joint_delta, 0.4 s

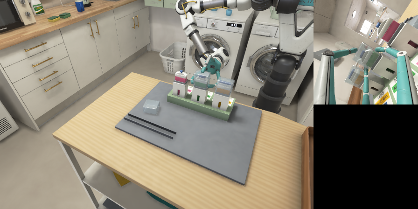R joints 37 81 -95 128 -73 -70 -46, 495 -280 164, 99 7 8, 8 4 -100, 65, tips 0 -36 199, 35 22 199, -34 22 199. Torso joints 356. Base. Camera 1164 -42 601, -63 -44 -64, -56 83 -3

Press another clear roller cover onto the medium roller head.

R491480497468461472506485t500514497i467488492m532486491 B500500500
